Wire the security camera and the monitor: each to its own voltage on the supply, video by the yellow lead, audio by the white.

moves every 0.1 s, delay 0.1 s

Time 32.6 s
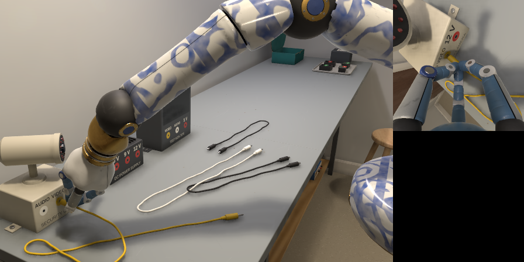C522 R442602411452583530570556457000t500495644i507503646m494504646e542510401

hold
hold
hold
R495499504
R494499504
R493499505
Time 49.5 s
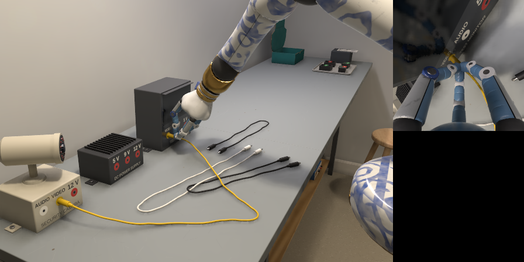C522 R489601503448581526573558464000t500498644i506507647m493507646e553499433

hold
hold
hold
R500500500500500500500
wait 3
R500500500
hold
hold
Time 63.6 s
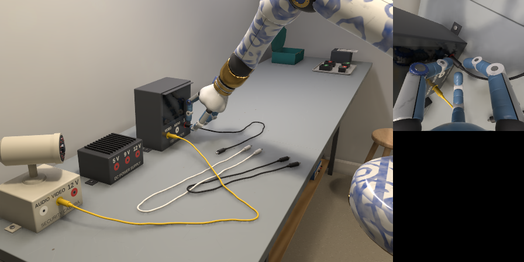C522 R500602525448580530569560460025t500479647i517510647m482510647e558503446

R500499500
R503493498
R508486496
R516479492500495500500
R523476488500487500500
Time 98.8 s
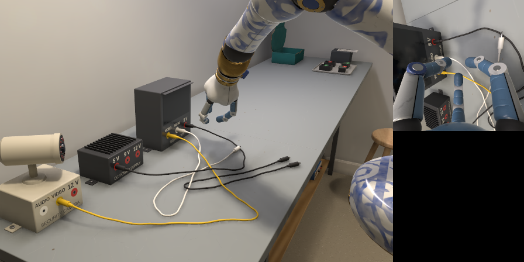C522 R513588500479584551530555422027t500478646i519511646m481511647e547500399

R510504491501527500500
R510505492501527500500
R511508492500527499500
R510511493500527499500
R509514495500527499500
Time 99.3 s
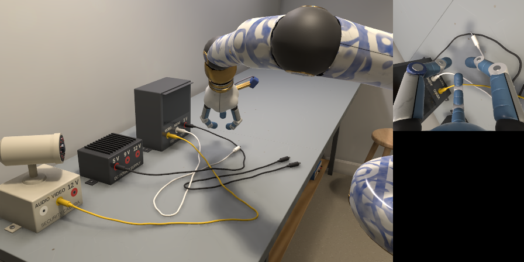C522 R520591495508583555488555417027t500478646i519511646m481511647e541521386

R509518498500524500500
R510523500500519500500
R509523501500513500500
R506519503
R504512503
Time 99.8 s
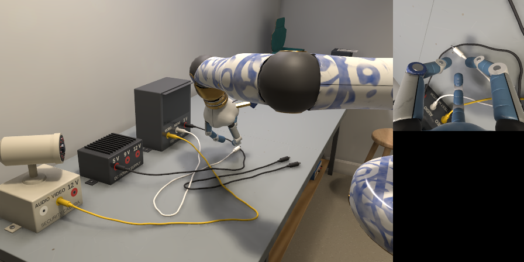C522 R526601494529583548456556429027t500478646i519511646m481511647e538536390

hold
R500500500500500500500
hold
R500500500
R501504501t500504500i496498500m504498500
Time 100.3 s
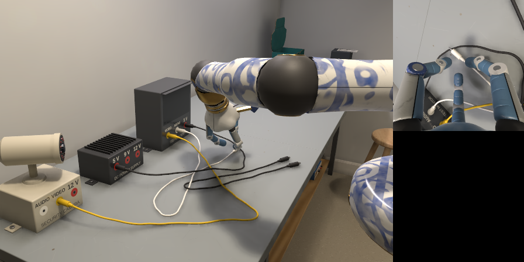C522 R527604495529583547456556430027t500478646i519511646m481511647e538538391

R502511503500501500500
R503514504t500504500i496497500m504498500
R503513504500501500500t500504500i496497500m504497500
R503509504t500504500i496497500m504497500
R502505503t500504500i496498500m504497500
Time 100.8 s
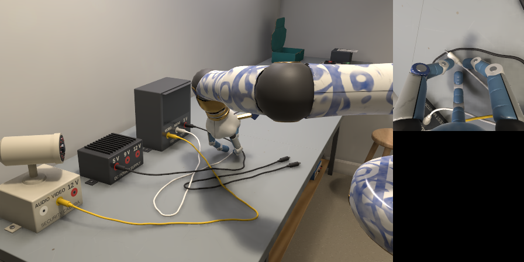C522 R528610496530583547455556430018t500483646i515508647m485509647e537541393

R501503502t500504500i496498500m505498500
Rt500504500i496498500m505498500
Rt500504500i496497500m505498500
R500500500t500504500i496497500m505497500
Rt500504501i499500500m501500500
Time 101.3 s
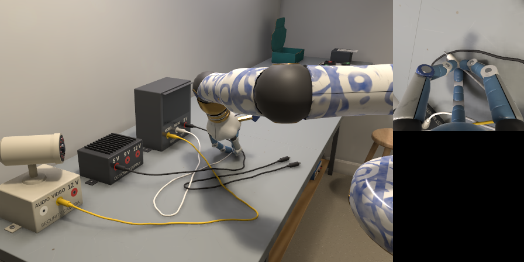C522 R528611497530583547455556430005t500489646i510505647m491505647e537542394

Rt500503499i494497497m506497497
Rt500506497i490495495m510495495
Rt500506496
R500498500
R501493500
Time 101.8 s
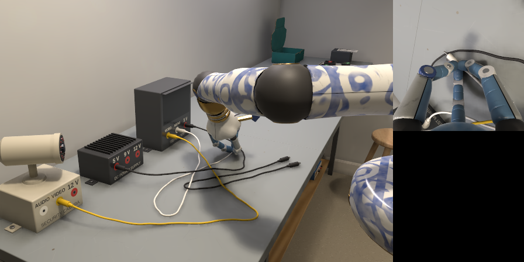C522 R528611497530583547455556430000t500492646i507503646m494503647e537542394

R501488501t500506497i491496495m509496495
R500484500t500507497i490495494m510495494
R500484500i489495493m511494493
R500487500t500508496i488494493m512494493
R500492500t500509495i487493492m513493492
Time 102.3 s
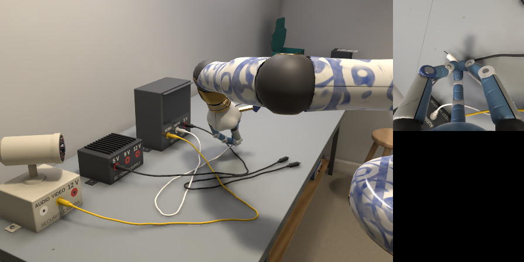C522 R528604497530583547455555430000t500492646i507503646m494503647e537538393

R500496500t500510495i486493491m514493491
Rt500510494i485492490m515492490
Rt500511493i484492489m516491489
Rt500512493i483491488m517491488
R498498497i482491488m518490487
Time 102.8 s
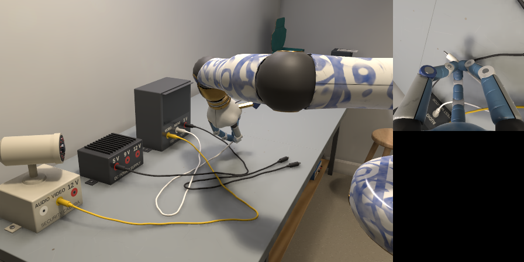C522 R528603497530583547455556430000t500493646i507503646m494503647e537537393

R494495492t500513493i481490487m519490487
R487491483500499500500t500514492i480490486m520489486
R480490473500497500500i479489485m521489485
R476490466500493500500t500516491i478489484m522488484
R474492462500488500500t500516490i477488483m523488482
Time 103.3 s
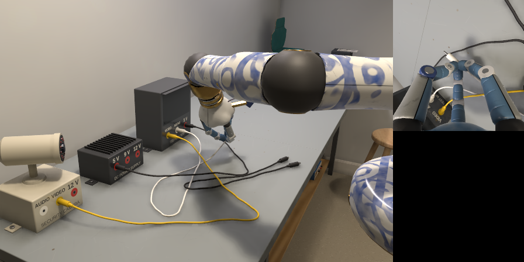C522 R521599488528583548457556429000t500493646i507502646m494502646e538535387

R473494459500484500500t500517490i476488482m524487482
R474495460500480499500t500518489i475487481m524487481
R474496462499478499500t500518488i474487480m525486479
R476498465499478500500t500519488i474486479m526486479
R477499466500477500500t500520487i473486478m527485477
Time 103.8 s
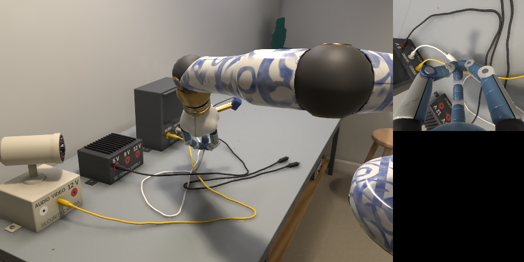C522 R506596466510583555485555418000t500493645i506502646m494502646e545531369

R477498465500477500500i472485476m528485476e515490477
R476499465500478501500t500521486
R476500466500478501500
R476499467500477500500
R476500467499477500500
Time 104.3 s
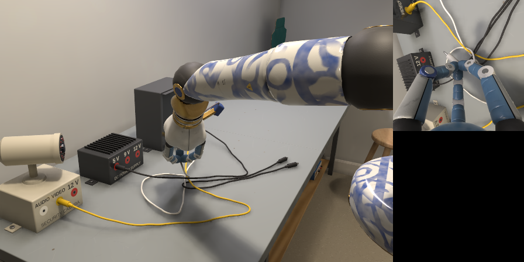C522 R492596447486583554522556420000t500493645i506502646m494502646e554524356

R476500468499478500500
R475500467500477500500
R474501468500477500500
R474502468500478501500
R472502468499478501500
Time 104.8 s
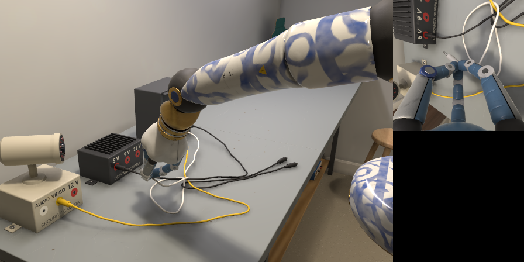C522 R479596430466583544552555435000t500493645i506502646m495502646e558515354

R470502466499478500500
R467503465500481500500
R464503465500486501500
R463504468499490501500
R462506472
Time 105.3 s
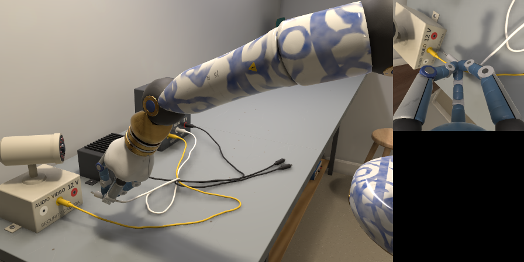C522 R461598410453583529571556457000t500494645i507502646m495502646e556514357

R465507479499498501500
R469507487
R475505495
R483504500
R491503502
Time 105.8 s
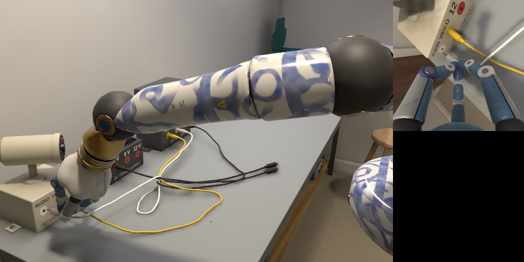C522 R442601400451583526574555461000t500494645i507502646m495502646e549528362

R496501502
hold
hold
hold
hold
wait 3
